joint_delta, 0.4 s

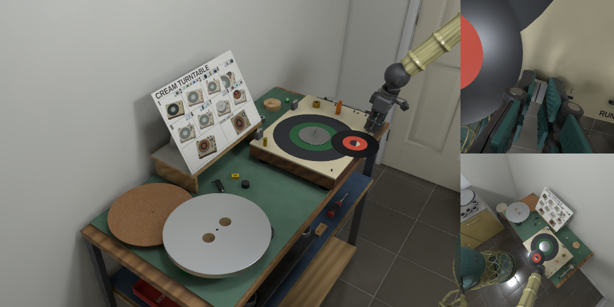R joints 140 37 13 118 -75 -32 40, 680 -327 125, 20 3 -98, 19 -98 1, 15. Torso joints 718. Base. Camera -3 988 1042, 60 -52 -60, -66 -75 -1

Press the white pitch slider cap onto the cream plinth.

R500503502500508497492513 B500500500
